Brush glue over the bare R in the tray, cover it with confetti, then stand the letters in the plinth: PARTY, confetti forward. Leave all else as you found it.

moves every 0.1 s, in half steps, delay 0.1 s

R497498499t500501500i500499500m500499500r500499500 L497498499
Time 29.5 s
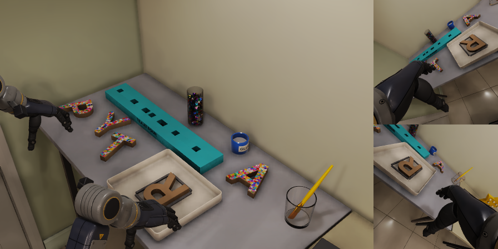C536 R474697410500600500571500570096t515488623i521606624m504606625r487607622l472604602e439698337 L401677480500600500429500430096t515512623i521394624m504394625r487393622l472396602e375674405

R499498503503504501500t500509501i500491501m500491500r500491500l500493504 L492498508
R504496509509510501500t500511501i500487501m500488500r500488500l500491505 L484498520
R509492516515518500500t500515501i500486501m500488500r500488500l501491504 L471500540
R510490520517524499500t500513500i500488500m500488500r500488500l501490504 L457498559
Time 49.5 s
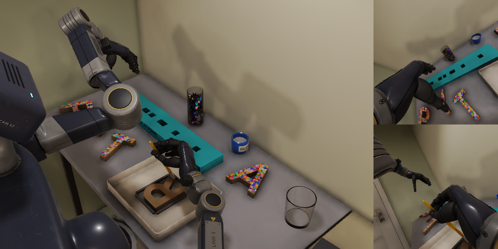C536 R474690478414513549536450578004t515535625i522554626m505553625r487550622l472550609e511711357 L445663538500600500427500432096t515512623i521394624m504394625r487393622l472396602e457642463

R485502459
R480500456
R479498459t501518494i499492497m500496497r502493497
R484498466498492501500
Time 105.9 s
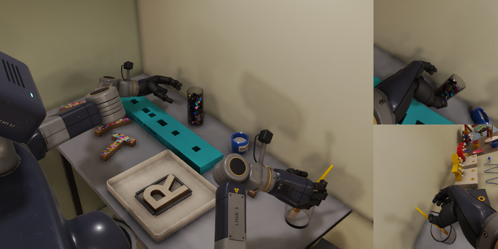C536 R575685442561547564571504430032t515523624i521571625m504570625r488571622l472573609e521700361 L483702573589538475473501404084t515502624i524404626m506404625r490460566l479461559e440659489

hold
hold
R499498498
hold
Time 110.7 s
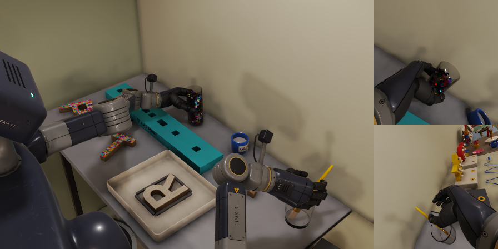C536 R575685442561547564571504430032t515523624i521571625m504570625r488571622l472573609e521700362 L503709567589538475474500404051t515487624i523422625m506420625r490460559l479460553e446662483

L498438484507504501500
L495448467517508504500r500499499l500499499
L495466450528510504500e530476464
L493478442530512505500e528482458
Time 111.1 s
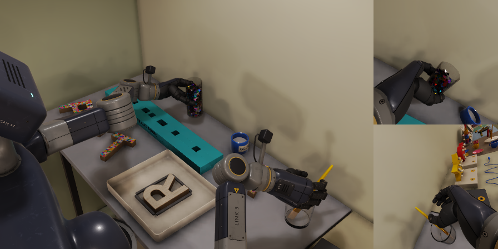C536 R575685442561547564571504430032t515523624i521571625m504570625r488571622l472573609e521700362 L502699560587543476469511406051t514487624i523422625m506420625r490459557l478459551e451656476

L493482442531514507500t502487499r500499499e525490457
L493488442533514506500e523496460
L493490442533514506500
L493492442531514507500
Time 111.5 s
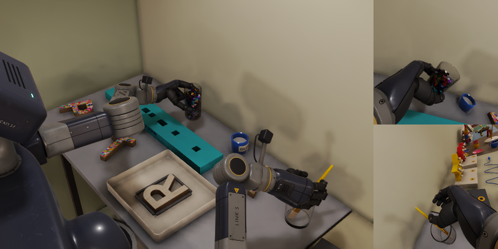C536 R575685442561547564571504430032t515523624i521571625m504570625r488571622l472573609e521700362 L500696548582553480459532415051t515487625i523422625m506420625r490458556l478458551e457654466

L493496442531512507500
L493498442531512507500
L495498441530514505500
L493498442530514505500e512510460
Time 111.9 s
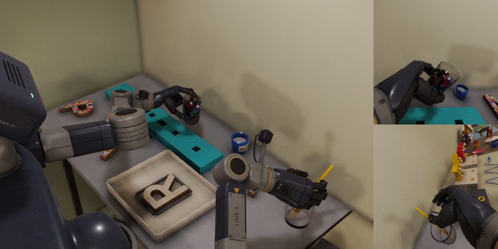C536 R575685442561547564571504430032t515523624i521571625m504570625r488571622l472573609e521700362 L499696535578561486449548429051t515487625i523422625m506420625r490458556l478458551e461656455

L493502440531514507500e511510454
L493504440531514507500e509518455
L493504442531512507500e508518451
L493506442531512507500e506518452
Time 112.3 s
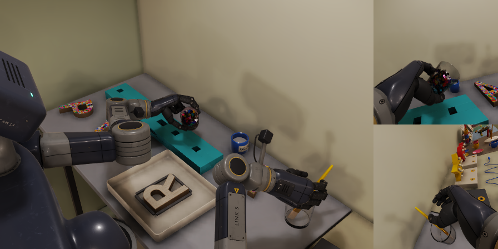C536 R575685442561547564571504430032t515523624i521571625m504570625r488571622l472573609e521700361 L498697522573568495440560447051t515487625i523422625m506420625r490458556l478458551e464659444

L493508442531514507500
L493512442530514505500
L493512442530514505500
L491516441531512507500
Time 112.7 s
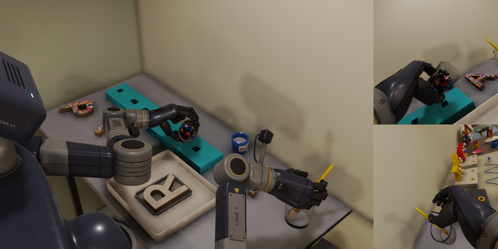C536 R575685442561547564571504430032t515523624i521571625m504570625r488571622l472573609e521700362 L497700510570571505433568470051t515487625i523422625m506420625r490458556l478458551e464665433

L492520443531512507500e493528451
L493518453524510505500
L494514466517508504500t500487499r499499500
L497508482510506502500
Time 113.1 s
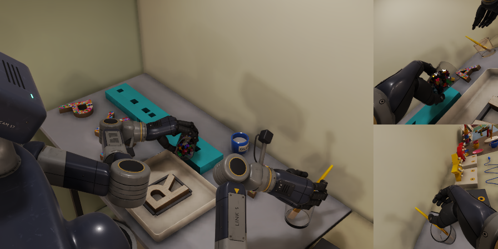C536 R575685442561547564571504430032t515523624i521571625m504570625r488571622l472573609e521700362 L496704500567573513428569488051t515487625i523422625m506420625r490458556l478458551e462670423

hold
hold
hold
hold
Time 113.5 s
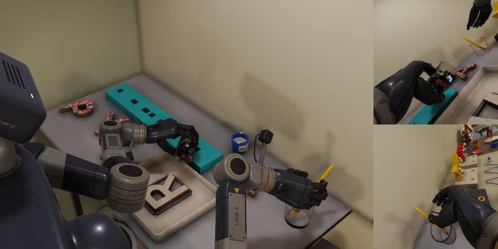C536 R575685442561547564571504430032t515523624i521571625m504570625r488571622l472573609e521700362 L496704499567573514428568490051t515487625i523422625m506420625r490457556l478458551e462671423

hold
hold
L496500502
hold
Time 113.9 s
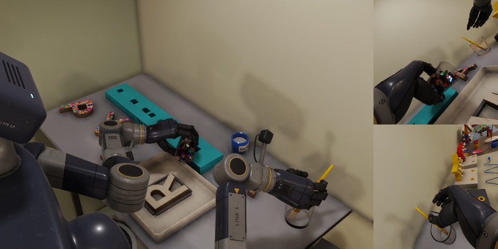C536 R575685442561547564571504430032t515523624i521571625m504570625r488571622l472573609e521700362 L496704499567573514428568490051t515487625i523422625m506420625r490457556l478458551e462671423

hold
hold
L496502491529500497500
L493506483558500493500e481540449
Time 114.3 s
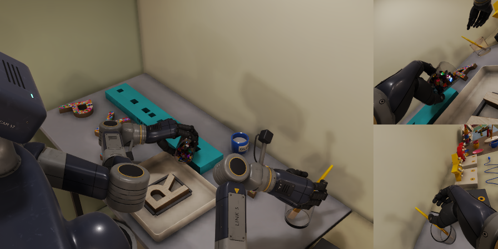C536 R575685442561547564571504430032t515523624i521571625m504570625r488571622l472573609e521700362 L495705499568571520428570496051t515487625i523422625m506420625r490457556l478458551e461673420

L493504477563500491500e476542447
L495502476555500492500e475536450
L495500472539498495500
L495498476523500497500t499487498i500506500
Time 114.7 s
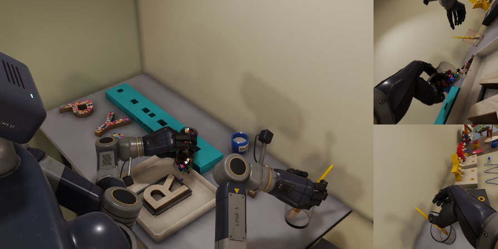C536 R575685442561547564571504430032t515523624i521571625m504570625r488571622l472573609e521700362 L495705494571554546432569524051t515487625i523422625m506420625r490457556l478458551e456680409

L499498518511500500500
L502500553504500500500
L498500512t501487499i499507499m500507499
L492498454e489488457
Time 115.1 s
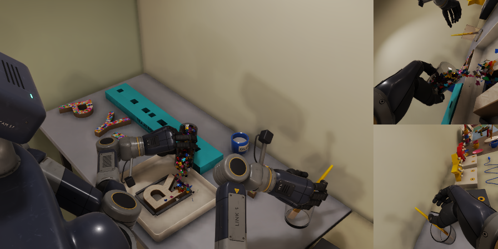C536 R575685442561547564571504430032t515523624i521571625m504570625r488571622l472573609e521700362 L495705499571551549432568528051t514487624i524422626m507420625r490457556l478458551e456683412

L487496475502500499500e498492484
L483496522
L475500493502500499500
L470500439e478492442
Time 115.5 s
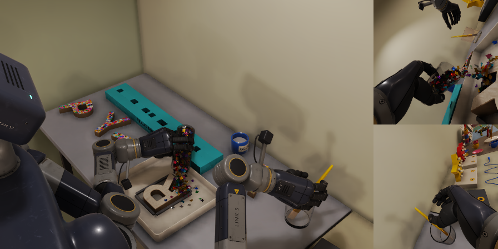C536 R575685442561547564571504430032t515523624i521571625m504570625r488571622l472573609e521700362 L492705495571550549432568528051t515488625i524423625m507420625r490457556l478458551e455683409

L473496466e490498476
L477496518502500499500e508512529
L476500490e497504497
L471502441e477488445
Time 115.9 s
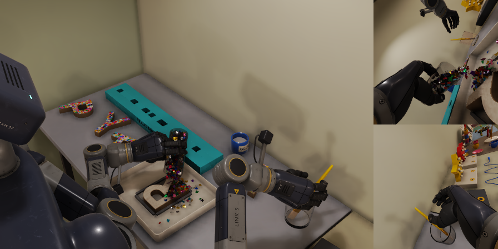C536 R575685442561547564571504430032t515523624i521571625m504570625r488571622l472573609e521700362 L486705490571550550432568529051t515488625i524423625m507420625r490457556l478458551e453683405

L474498468502500499500e488500477
L477496518e506518530
L476500490e497502497
L471500441502502499500e479482444
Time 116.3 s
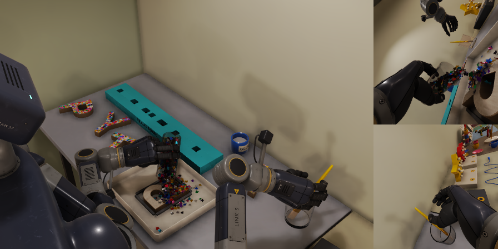C536 R575685442561547564571504430032t515523624i521571625m504570625r488571622l472573609e521700362 L481705486571549550432567530051t515488625i524423625m507420625r490457556l478458551e451683402

L474496468
L477498518503500501500e493538520
L475502493e476528484
L473500444
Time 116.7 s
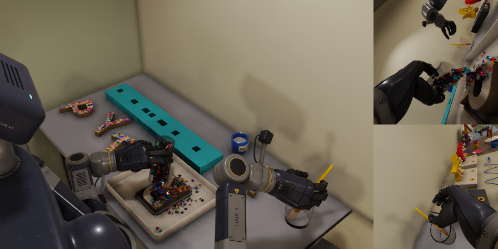C536 R575685442561547564571504430032t515523624i521571625m504570625r488571622l472573609e521700362 L476705481571549551432567531051t515488625i524423625m507420625r490457556l478458551e447686397

L477496486502500499500
L484496550e495568550
L483502531e484554524
L476502479502500499500
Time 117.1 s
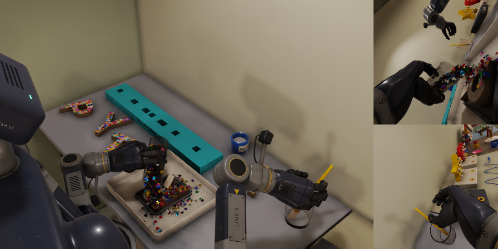C536 R575685442561547564571504430032t515523624i521571625m504570625r488571622l472573609e521700362 L472704482571549551432567531051t515488625i524423625m507420625r490457556l478458551e443693398

L479496507
L485496558e496560564
L484502530e481548527
L483502479502500499500e479506474
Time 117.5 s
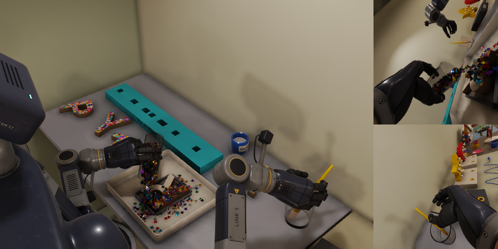C536 R575685442561547564571504430032t515523624i521571625m504570625r488571622l472573609e521700362 L468704487571548552432566532051t515488625i524423625m507420625r490457556l478458551e441701403

L493496509
L504496561
L503502533
L499500483502500499500
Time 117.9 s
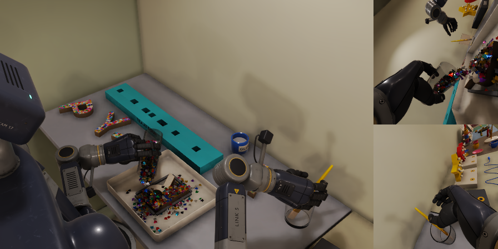C536 R575685442561547564571504430032t515523624i521571625m504570625r488571622l472573609e521700362 L468704491571547552433566533051t515488625i524423625m507420625r490457556l478458551e440705407

L508496508
L516496554
L517500519502500499500
L516500465
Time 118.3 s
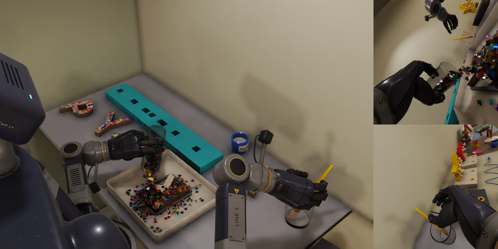C536 R575685442561547564571504430032t515523624i521571625m504570625r488571622l472573609e521700362 L471704495572546553433566534051t515488625i524423625m507420625r490457556l478458551e439706409

L522496491e506486484
L528496541e514506540
L522500517503500501500e506500508
L512502471
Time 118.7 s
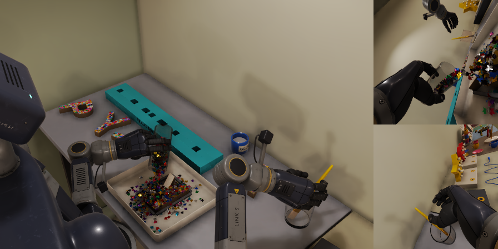C536 R575685442561547564571504430032t515523624i521571625m504570625r488571622l472573609e521700362 L477704496571545553433565535051t515488625i524423625m507420625r490457556l478458551e440704409

L512496504
L515496557
L509502531502500499500
L504502483
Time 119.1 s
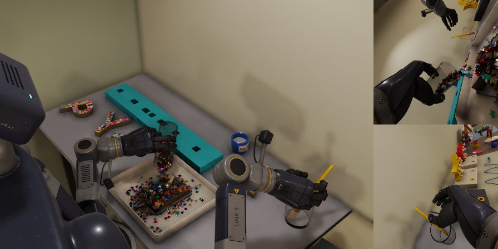C536 R575685442561547564571504430032t515523624i521571625m504570625r488571622l472573609e521700362 L480704500572545554433565535051t515488625i524423625m507420625r490457556l478458551e441706412

L508496510e509498511
L514496559e520506565
L511500532502500499500
L504500479
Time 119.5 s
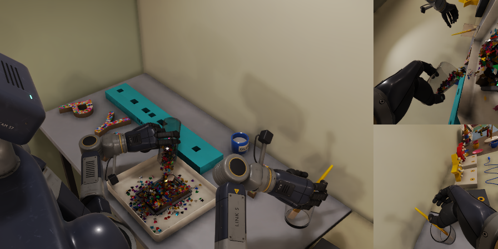C536 R575685442561547564571504430032t515523624i521571625m504570625r488571622l472573609e521700362 L483703505572544554433565536051t515488625i524423625m507420625r490457556l478458551e442706416

L503496492
L506496536496500502500
L505504550471500503500
L502508536443500504500e538472556
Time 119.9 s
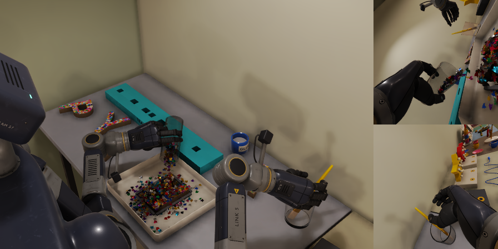C536 R575685442561547564571504430032t515523624i521571625m504570625r488571622l472573609e521700362 L484704508571549550432567530051t515488625i524423625m507420625r490457556l478458551e444705421

L499508524431500507500e542462554
L499506520436500507500e533466553
L498504512460500503500
L497500503
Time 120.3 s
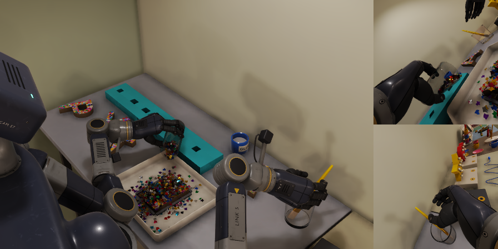C536 R575685442561547564571504430032t515523624i521571625m504570625r488571622l472573609e521700362 L485706512569569524429571500051t515488625i524423625m507420625r490457556l478458551e451699432

hold
hold
hold
hold
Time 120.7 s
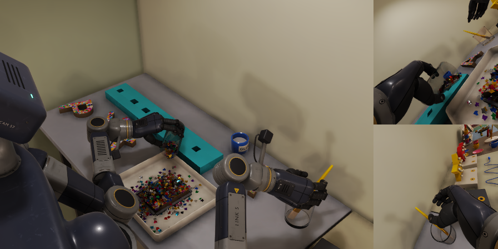C536 R575685442561547564571504430032t515523624i521571625m504570625r488571622l472573609e521700362 L485706512569569524429571499051t515488625i524423625m507420625r490457556l478458551e451699432

hold
hold
hold
hold
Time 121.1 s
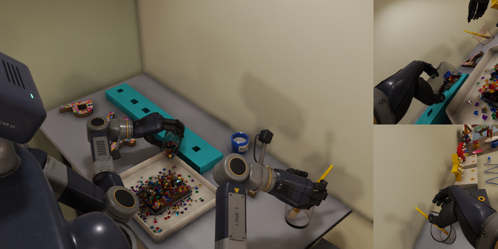C536 R575685442561547564571504430032t515523624i521571625m504570625r488571622l472573609e521700362 L485706512569569524429571499051t515488625i524423625m507420625r490457556l478458551e451699432

hold
L498496501492500501500
L499492503479500502500
L500490506471500503500
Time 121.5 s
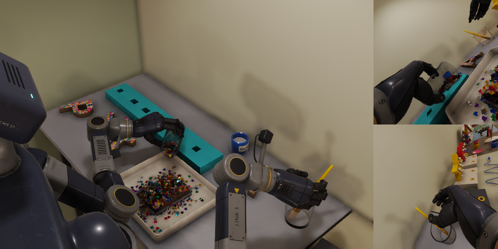C536 R575685442561547564571504430032t515523624i521571625m504570625r488571622l472573609e521700362 L485706512568571519429570494051t515488625i524423625m507420625r490457556l478458551e452697433

L499488507465500504500
L499486509463500505500
L502484514463498505500e517466536
L506478530465492499500e516460539
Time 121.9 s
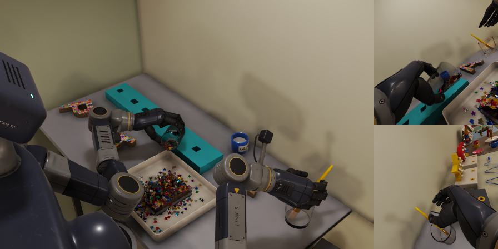C536 R575685442561547564571504430032t515523624i521571625m504570625r488571622l472573609e521700362 L485703514566575499427563475051t515488625i524423625m507420625r490457556l478458551e455692440

L510474546467486494500e513460542
L514476555467484494500
L517480556469484493500
L517482556469484493500
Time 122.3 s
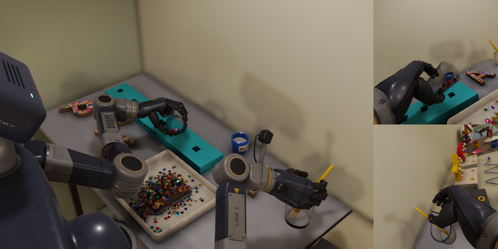C536 R575685442561547564571504430032t515523624i521571625m504570625r488571622l472573609e521700362 L489698525570571487433557452051t515488625i524423625m507420625r490457556l478458551e457683450

L515486557469482493500
L515490557469482493500e500468537
L515494557468482491500e498468538
L515496557469482493500e496472536
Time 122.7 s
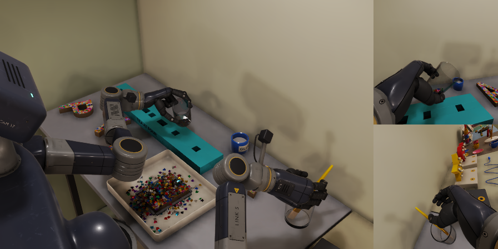C536 R575685442561547564571504430032t515523624i521571625m504570625r488571622l472573609e521700362 L493696537576562480444546431051t515488625i524423625m507420625r490457556l478458551e457676458

L517498556469482493500
L516500554469482493500
L514504555467482494500
L514506555467484494500
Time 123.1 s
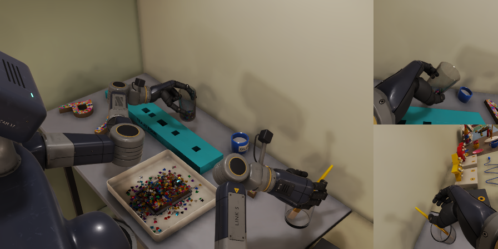C536 R575685442561547564571504430032t515523624i521571625m504570625r488571622l472573609e521700362 L497696550581553475456528415051t515488625i524423625m507420625r490457556l478458551e455672466

L516508554469484493500
L516514554469482493500
L515518552469482493500
L512516545474484495500
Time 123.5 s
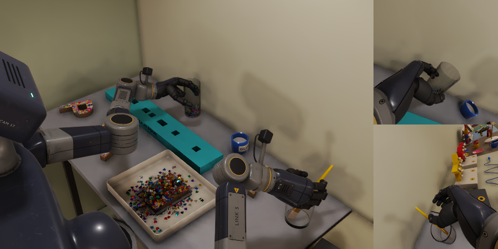C536 R575685442561547564571504430032t515523624i521571625m504570625r488571622l472573609e521700362 L501699562587542474468508406051t515488625i524423625m507420625r490457556l478458551e450670475

L507514534481488497500
L502506516490494498500
hold
L499498498
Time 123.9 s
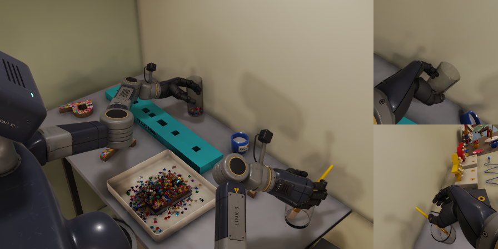C536 R575685442561547564571504430032t515523624i521571625m504570625r488571622l472573609e521700362 L503701567589538475473500404051t515488625i524423625m507420625r490457556l478458551e448670479

hold
hold
hold
hold
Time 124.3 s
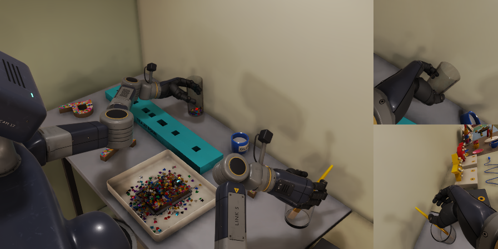C536 R575685442561547564571504430032t515523624i521571625m504570625r488571622l472573609e521700362 L503701567589538475473500404051t515488625i524423625m507420625r490457556l478458551e448670479

hold
L498508496e498496505
L498520496e495504504
L497532499499498498500
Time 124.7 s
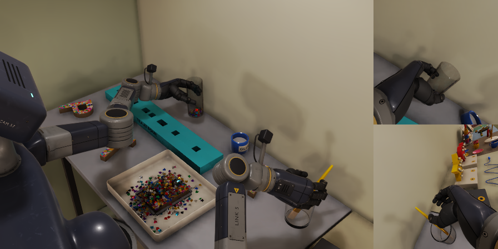C536 R575685442561547564571504430032t515523624i521571625m504570625r488571622l472573609e521700362 L503703567589538475473500404051t515488625i524423625m507420625r490457556l478458551e448670479

L497540497
L498532496
L499520498
L497516499
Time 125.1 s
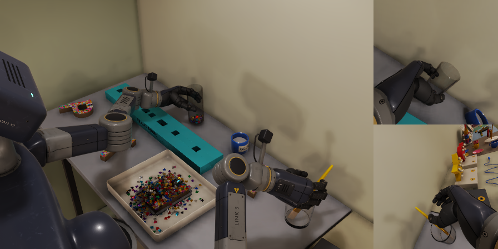C536 R575685442561547564571504430032t515523624i521571625m504570625r488571622l472573609e521700362 L503711567589537476474500404051t515488625i524423625m507420625r490457556l478458551e446674479

L497514497
hold
hold
hold
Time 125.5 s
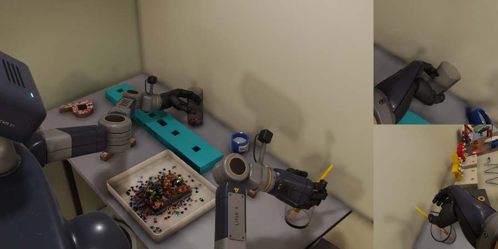C536 R575685442561547564571504430032t515523624i521571625m504570625r488571622l472573609e521700362 L503712567589537476474500404051t515487625i524422625m507420625r490457556l478458551e446675480

hold
Lt501489499i500505499m500505499
Lt500496500i500502500m500502500
Lt500501500i500499500m500499500
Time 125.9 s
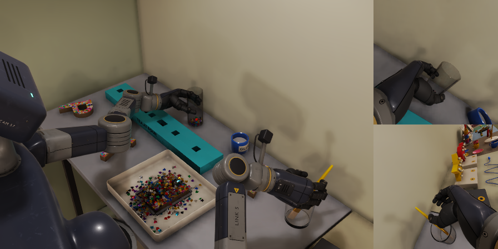C536 R575685442561547564571504430032t515523624i521571625m504570625r488571622l472573609e521700362 L503712567589538476474500404052t516488625i524422625m507420625r490457556l478458551e446675479

Lt500502500i500498500m500498500
Lt500503500i500497500m500497500
Lt500504500i500496500m500496500
Lt500507500i500491500m500492500r500501504l500501503
